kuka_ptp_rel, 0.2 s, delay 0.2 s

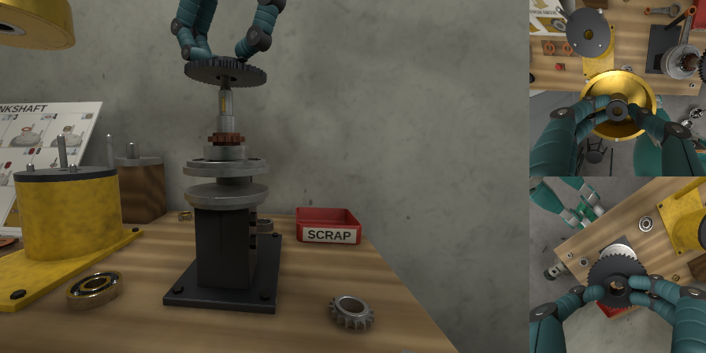R joints 132 41 -67 89 -70 103 -149, 457 11 256, 1 0 -100, 64 77 1, 30, tips 0 -25 130, 12 21 131, -12 22 131. L joints 151 79 -91 107 -55 100 -42, 427 205 303, 1 0 -100, -21 -98 0, 22, tips 0 21 144, 12 -18 146, -12 -18 146. Torso joints 386. Base. Head -5 8. Camera 188 -8 170, 99 -9 -14, -9 -100 0

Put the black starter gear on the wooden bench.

R: PTP_REL {A1 0.11, A2 7.29, A3 -2.45, A4 3.54, A5 1.88, A6 -0.96, A7 -3.97}
R: GRIP(14.8)
L: PTP_REL {A1 -0.21, A2 -0.01, A3 -0.08, A4 0.05, A5 -0.08, A6 -0.17, A7 -0.06}
L: GRIP(7.1)
SET_torso({t1 0.9})
